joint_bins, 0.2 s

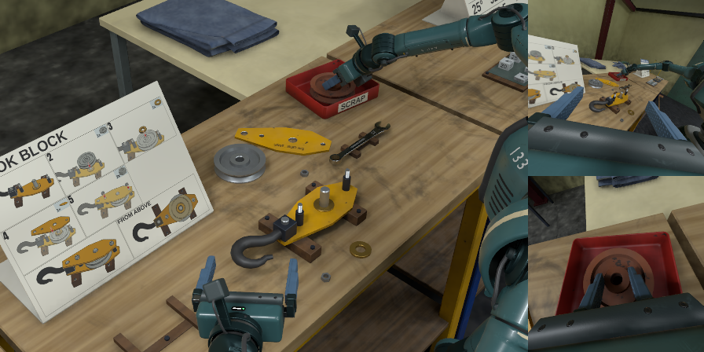R joints 85 66 -110 69 -116 29 46, 608 -562 43, 65 -24 -72, -33 -94 0, 42. L joints 14 47 18 95 -53 86 -54, 439 319 261, 28 -96 -7, -95 -29 8, 110. Torso joints 414. Base. Camera 140 946 996, 31 -71 -63, -91 -40 0

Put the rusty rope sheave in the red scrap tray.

126 127 128 127 127 126 129 75 128 128 128 128 128 128 128 255 128 128 128 128
